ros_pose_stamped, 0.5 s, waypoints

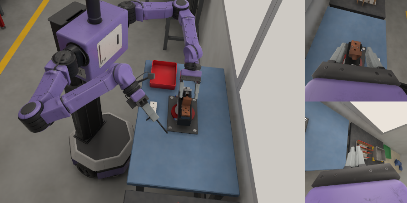R 522 -277 1166, 81 -13 -57, 43 -54 73, 4. L 565 4 1044, 31 -68 -66, -91 -42 0, 62. Base. Camera 761 -841 1980, -26 59 -76, 87 48 7
right_pose: {position: {x: 0.5221, y: -0.2773, z: 1.1664}, orientation: {x: 0.792, y: 0.398, z: 0.376, w: 0.271}}
right_gripper: {position: 0.0044}
left_pose: {position: {x: 0.5653, y: 0.0037, z: 1.0438}, orientation: {x: 0.768, y: -0.491, z: 0.345, w: 0.221}}
left_gripper: {position: 0.0615}
base: {forward: 0.0000, left: 0.0000, turn_left: 0.000}

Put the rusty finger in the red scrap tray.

right_pose: {position: {x: 0.5222, y: -0.2773, z: 1.1664}, orientation: {x: 0.791, y: 0.398, z: 0.376, w: 0.271}}
right_gripper: {position: 0.0004}
left_pose: {position: {x: 0.5651, y: 0.0039, z: 1.0144}, orientation: {x: 0.766, y: -0.495, z: 0.344, w: 0.223}}
